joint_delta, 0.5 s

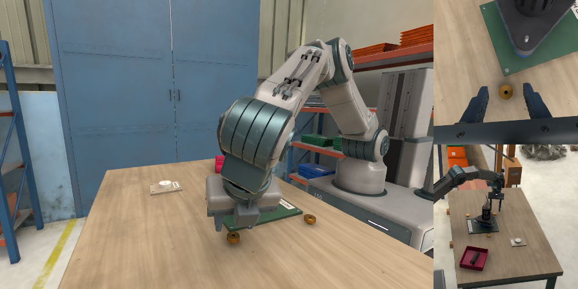R joints -10 50 19 68 -37 89 -38, 626 114 45, -15 -49 -86, -96 29 0, 50. Torso joints 405. Camera 797 419 270, -40 -90 -20, -91 40 0

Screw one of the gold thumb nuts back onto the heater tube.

R501502500503499492501500
